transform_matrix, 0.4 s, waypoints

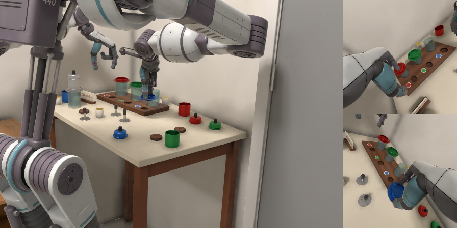R 661 155 114, -1 0 -100, 94 33 -1, 34, tips 22 21 153, 21 95 155, 8 55 80. L 763 468 173, 2 1 -100, -87 50 -1, 41, tips 21 -15 153, 21 -100 155, 9 -54 93. Base. Camera -803 -813 581, 82 48 -30, 51 -86 4
right matrix: -0.334 0.943 -0.010 0.661 0.943 0.334 -0.001 0.155 0.002 -0.009 -1.000 0.114; gripper: 0.034; thumb: 0.022 0.021 0.153; index: 0.021 0.095 0.155; middle: 0.008 0.055 0.080
left matrix: -0.500 -0.866 0.020 0.763 -0.866 0.500 0.013 0.468 -0.021 -0.011 -1.000 0.173; gripper: 0.041; thumb: 0.021 -0.015 0.153; index: 0.021 -0.100 0.155; middle: 0.009 -0.054 0.093
base: 0.000 0.000 0.000

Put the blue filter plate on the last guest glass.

right matrix: -0.334 0.943 -0.002 0.755 0.943 0.334 0.003 0.197 0.003 -0.001 -1.000 0.139; gripper: 0.018; thumb: 0.022 0.032 0.152; index: 0.023 0.083 0.153; middle: 0.008 0.055 0.079
left matrix: -0.500 -0.866 0.020 0.763 -0.866 0.500 0.012 0.468 -0.020 -0.011 -1.000 0.172; middle: 0.009 -0.054 0.092
